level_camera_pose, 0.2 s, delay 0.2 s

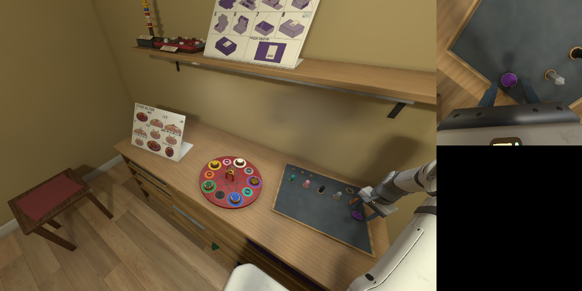R 650 688 334, 0 100 1, -33 -1 94, 52. Base. Camera 743, 0 65 76, 100 0 0
R663672334500600501467499594052 B500500500

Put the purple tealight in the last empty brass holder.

R662674334
